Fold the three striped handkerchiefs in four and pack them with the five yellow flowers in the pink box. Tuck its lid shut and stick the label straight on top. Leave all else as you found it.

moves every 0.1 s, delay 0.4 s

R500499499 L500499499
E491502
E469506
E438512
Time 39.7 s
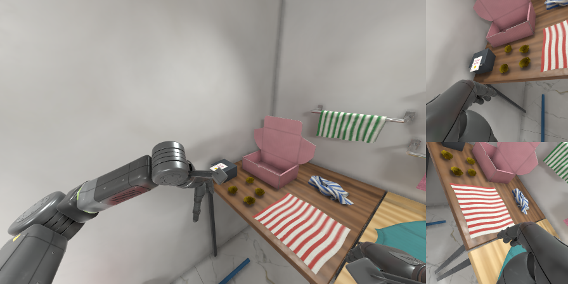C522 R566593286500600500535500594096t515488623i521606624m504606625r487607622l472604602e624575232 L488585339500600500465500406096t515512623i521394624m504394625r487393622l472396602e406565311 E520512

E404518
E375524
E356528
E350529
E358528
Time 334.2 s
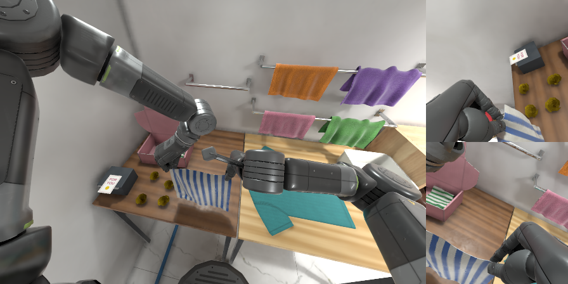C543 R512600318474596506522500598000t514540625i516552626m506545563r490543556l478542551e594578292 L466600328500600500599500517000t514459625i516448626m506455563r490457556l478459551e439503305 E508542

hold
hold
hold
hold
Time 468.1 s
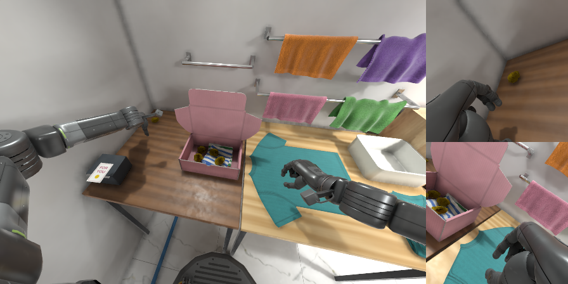C546 R562612315481595524495474596008t515530624i515564625m507544574r490540566l478539559e635563232 L413622396492598519538521410053t515487625i524419626m507419626r490460566l479461560e389558298 E508542

hold
hold
hold
hold
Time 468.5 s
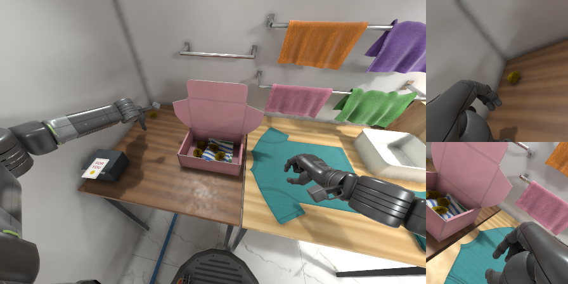C547 R561607313481595525495474596008t515530624i515564625m507544574r490540566l478539559e636561230 L413616394492598519538521410053t515487625i524419626m507419626r490460566l479461560e387556295 E508542

hold
R502498507499501503500
R505497515499502507500
R508495525498503511500
R511495532497504514500
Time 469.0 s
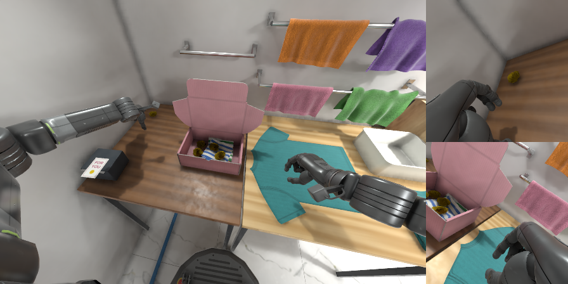C547 R561606313481595525495474596008t515530624i515564625m507544574r490540566l478539559e636561230 L413616394492598519538521410053t515487625i524419626m507419626r490460566l479461560e387556295 E508542

R512493537496505516500
R513493539496505517500
R513493540497505517500
R512494540497505517500
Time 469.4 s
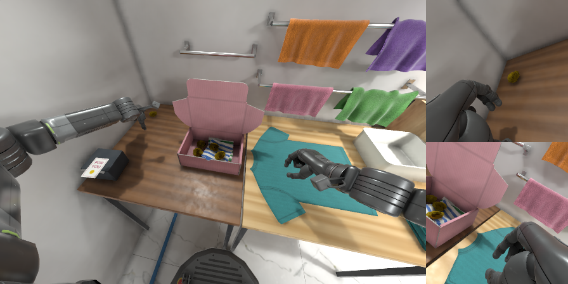C547 R563606318474594523499476597008t515530624i515564625m507544574r490540566l478539559e635561231 L413616394492598519538521410053t515487625i524419626m507419626r490460566l479461560e387556295 E508542

R512494538497505516500 L500499499
R511494535497505515500
R509495529497504513500e495501517
R507496521498503509500
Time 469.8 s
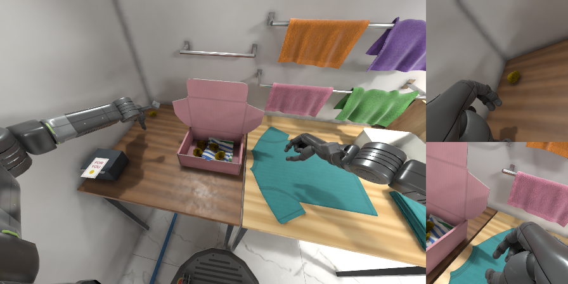C547 R567603333455587521510482598008t515530624i515564625m507544574r490540566l478539559e634562236 L413616394492598519538521410053t515487625i524419626m507419626r490460566l479461560e387556295 E508542

R504497511499502505500
hold
hold
hold
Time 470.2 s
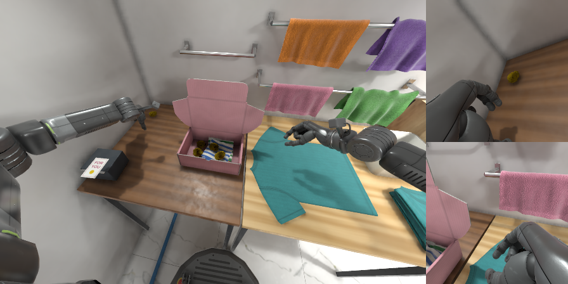C548 R570601347439577520519490598008t515530624i515564625m507544574r490540566l478539559e632564244 L413616393492598519538521410053t515487625i524419626m507419626r490460566l479461560e386556295 E508542

hold
hold
R501500499
hold
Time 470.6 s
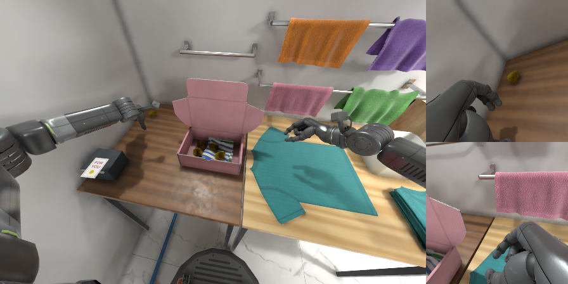C548 R571600350436574520521492597008t515530624i515564625m507544574r490540566l478539559e632564246 L413616393492598519538521410053t515487625i524419626m507419626r490460566l479461560e386556295 E508542

hold
hold
hold
R500498498 L500498499
Re501502500 Le500502501
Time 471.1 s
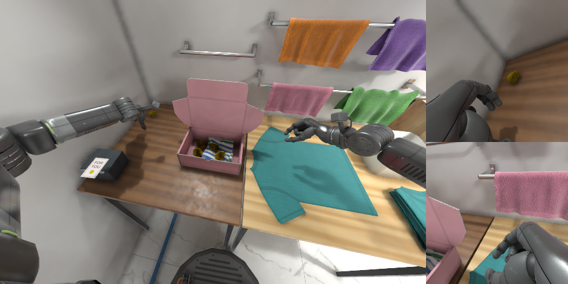C548 R572600350436574520521492597008t515530624i515564625m507544574r490540566l478539559e632564245 L413616393492598519538521410053t515487625i524419626m507419626r490460566l479461560e386556295 E508542

R500498499
Re501506501 Le498506500
Re502507501 Le497507500
R500499499e503510501 L500499499e497510501
R500497499e503511501 Le496510501
Re503512501 L500496499e496512500
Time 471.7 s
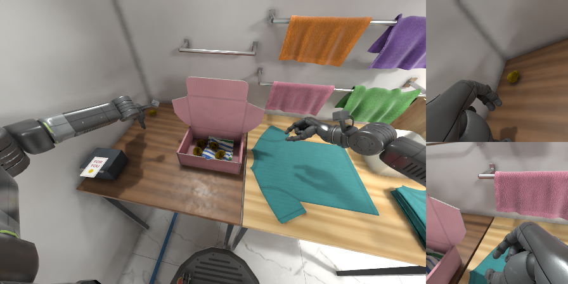C548 R572599350436574520521492597008t515530624i515564625m507544574r490540566l478539559e632563245 L413615393492598519538521410053t515487625i524419626m507419626r490460566l479461560e386555294 E508542

Re503514501 Le496513500
R500497499e503515502 Le496515501
Re503516503 Le496516502
Re503517504 Le496517502
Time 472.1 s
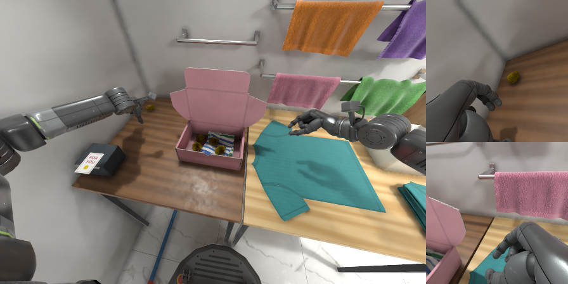C549 R571592346436574520521492597008t515530624i515564625m507544574r490540566l478539559e632560242 L412608390492598519538521410053t515487625i524419626m507419626r490460566l479461560e384552291 E508542

Re503517504 Le496517502
Re503518504 L500497499e496518503
R500498498e503519505 Le496519503
Re503520506 Le497520504
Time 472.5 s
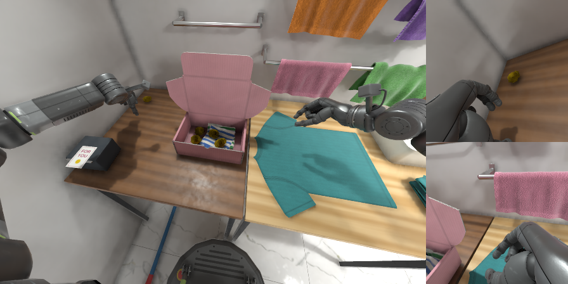C551 R570584342436574520521492597008t515530624i515564625m507544574r490540566l478539559e633557238 L411599385492598519538521410053t515487625i524419626m507419626r490460566l479461560e382549286 E508542

Re503521507 Le497520504
Re503522508 Le497522505
Re503523509 Le498523506
Re502524510 Le498524506
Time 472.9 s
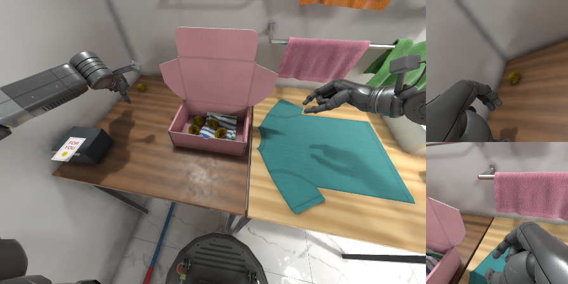C554 R569572335436574520521492597008t515530624i515564625m507544574r490540566l478539559e633553233 L410588378492598519538521410053t515487625i524419626m507419626r490460566l479461560e379545281 E508542

Re502522510 L500498499e499522506
Re502520511 Le499520507
Re502522512 Le500522508
Re501523514 Le500523509
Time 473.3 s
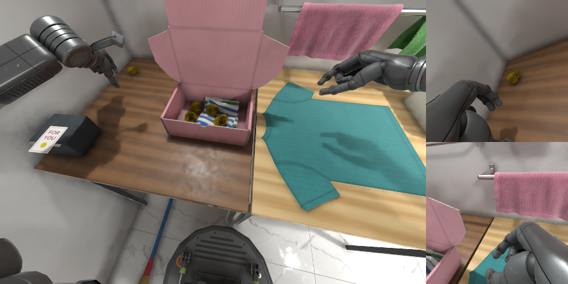C558 R568559328436574520521492597008t515530624i515564625m507544574r490540566l478539559e633548228 L409575370492598519538521410053t515487625i524419626m507419626r490460566l479461560e376540274 E508542

R499499500e501523514 L500499499e500523509
Re501521514 Le501522509
R500500499e501520514 L500500499e501520510
Re501522516 Le502521511
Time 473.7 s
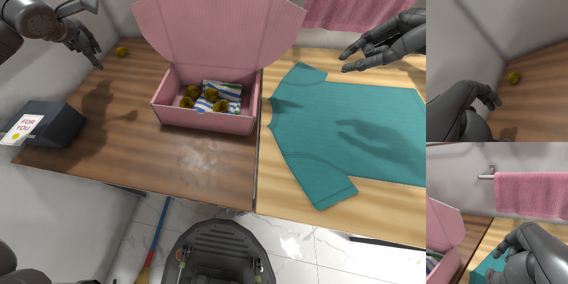C562 R567546320436574520521492597008t515530624i515564625m507544574r490540566l478539559e633544225 L408562362492598519538521410053t515487625i524419626m507419626r490460566l479461560e374536268 E508542

Re500520515 Le502519511
Re500515513 Le502515509
R500498499 L500498499
R500502499e500508507 Le502508506
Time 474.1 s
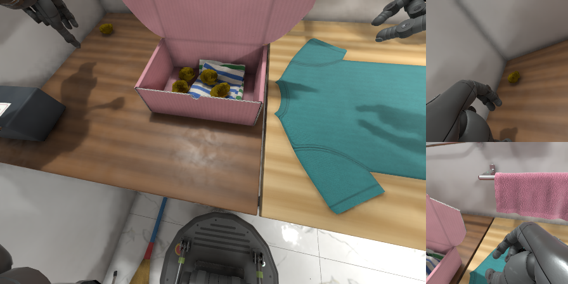C566 R565533313436574520520491598008t515530624i515564625m507544574r490540566l478539559e632539223 L406549355492598519539521410053t515487625i524419626m507419626r490460566l479461560e373532263 E508542

Re499505506
hold
hold
hold
